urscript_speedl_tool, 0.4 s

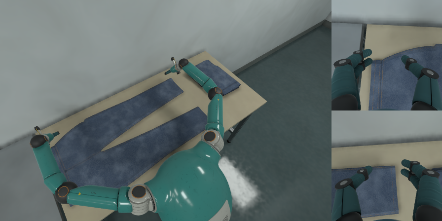R 65 1070 1088, -34 80 49, 82 0 57, 65, tips 0 -42 146, 12 40 147, -12 40 147. L -686 1076 508, -34 81 48, 82 1 57, 66, tips 0 42 145, 12 -41 147, -12 -41 147. Base. Camera 1195, 2 83 56, 100 -3 0

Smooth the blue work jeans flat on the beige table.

speedl(in_tool([-0.011, -0.003, 0.017, -0.01, -0.02, -0.01]), a=5) # right
rq_move(122) # right
set_thumb([0.000, 0.000, 0.000]) # right
set_index([0.000, 0.000, 0.000]) # right
set_middle([0.000, 0.000, 0.000]) # right
speedl(in_tool([-0.010, 0.000, 0.015, 0.04, 0.00, -0.06]), a=5) # left
rq_move(121) # left
set_thumb([0.000, 0.000, 0.000]) # left
set_index([0.000, 0.000, 0.000]) # left
set_middle([0.000, 0.000, 0.000]) # left
set_base([0.000, 0.000, 0.000])
